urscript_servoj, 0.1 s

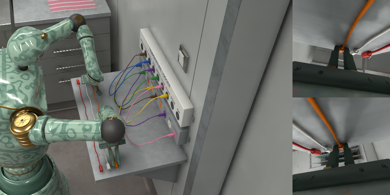R joints 115 25 -130 118 -142 126 -45, 418 -273 16, 2 -72 -69, 100 2 0, 13. L joints 114 32 -128 121 -147 130 -48, 411 296 16, 0 72 -70, -100 0 0, 13. Torso joints 229. Base. Camera 220 -1159 1269, 24 68 -69, 96 -29 5
servoj([2.0061, 0.4442, -2.2636, 2.0604, -2.4715, 2.1978, -0.7796]) # right
rq_move(224) # right
servoj([1.9835, 0.5527, -2.2414, 2.1057, -2.5644, 2.2606, -0.8315]) # left
rq_move(224) # left
set_torso([0.229])
set_base([0.000, 0.000, 0.0000])

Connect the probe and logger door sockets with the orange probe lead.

servoj([2.0462, 0.4414, -2.2624, 2.0935, -2.4660, 2.2079, -0.7906]) # right
rq_move(254) # right
servoj([2.0341, 0.5478, -2.2375, 2.1385, -2.5509, 2.2742, -0.8484]) # left
rq_move(254) # left
